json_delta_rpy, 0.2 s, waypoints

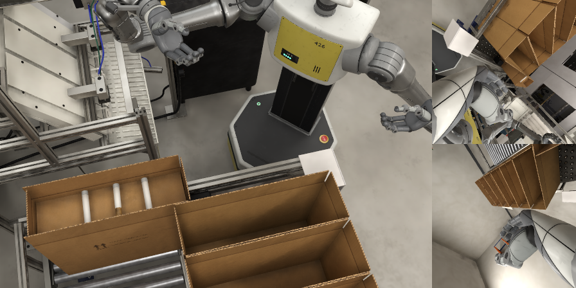R 551 -172 1526, 15 82 55, 28 50 -82, 42, tips 14 22 134, 25 79 135, 6 80 135, -11 81 131. L 253 335 1204, 51 -80 32, -33 17 93, 42, tips 14 -22 134, 25 -80 135, 6 -79 135, -11 -80 131. Camera 1050 198 2368, -35 -20 -91, -52 85 1

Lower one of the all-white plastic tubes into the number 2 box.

{"right": {"position": {"x": 0.6, "y": 4.6, "z": 9.3}, "rotation": {"roll": 4.3, "pitch": 1.7, "yaw": 2.6}, "thumb": {"thumb_x": -0.2, "thumb_y": -0.3, "thumb_z": 0.2}}, "left": {"position": {"x": -0.9, "y": -2.6, "z": 11.5}, "rotation": {"roll": -3.5, "pitch": 3.8, "yaw": -1.1}, "thumb": {"thumb_x": 0.1, "thumb_y": 0.1, "thumb_z": 0.0}, "ring": {"ring_x": 0.0, "ring_y": -0.2, "ring_z": 0.0}}}
